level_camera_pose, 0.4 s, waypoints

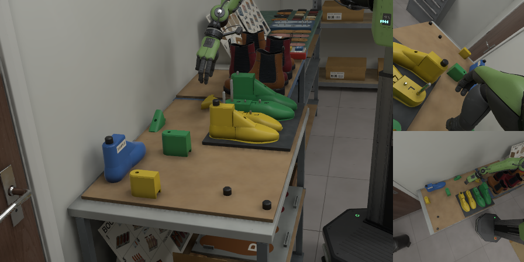R 3 549 1700, -17 98 7, -35 0 -94, 58, tips 15 10 124, 24 83 125, 7 83 126, -10 41 66. Base. Camera 746, -3 41 91, 100 7 0
R501637675483598507465500406058t500500500i500500500m500500500r500500500 B500500500

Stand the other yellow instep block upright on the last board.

R502637676483598506465499406058m499501500
